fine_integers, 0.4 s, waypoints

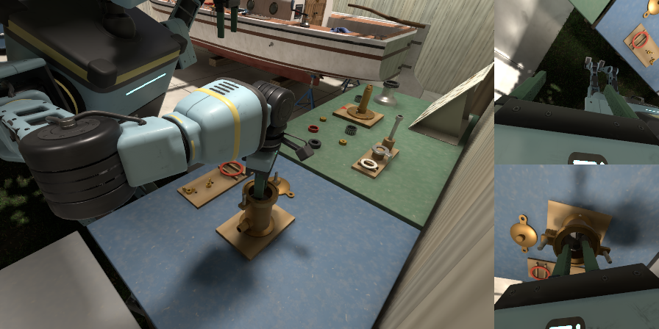R 519 -123 134, 0 1 -100, 0 -100 -1, 22. L 253 350 367, 0 0 -100, 0 -100 0, 110. Base. Camera 604 -567 536, -21 77 -60, 95 30 5
51929,-12328,13417,-31353,-21,-75,2193,25323,35019,36671,31415,1,-3,11000,0,0,0

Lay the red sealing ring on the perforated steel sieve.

49925,-9740,18981,-31368,-20,-13,6393,25306,35028,36675,31415,1,1,11000,-19,-11,-2
